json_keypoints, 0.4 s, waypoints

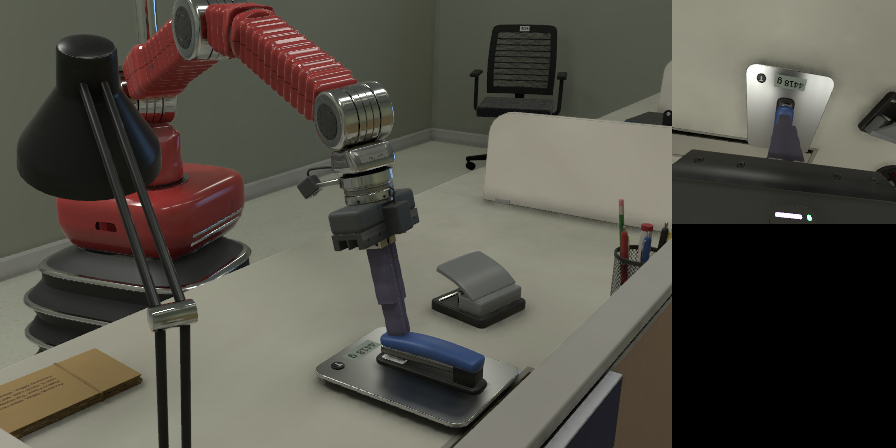R 717 -449 73, 25 -7 -97, 25 97 0, 0. Camera 977 -1303 502, -35 88 -31, 93 37 -1
{"arm": {"points": [687.5, -440.7, 188.7, 714.9, -458.3, 72.8, 719.8, -438.9, 72.7]}}

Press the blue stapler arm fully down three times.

{"arm": {"points": [690.0, -441.1, 204.7, 716.0, -457.9, 88.3, 720.9, -438.5, 88.3]}}
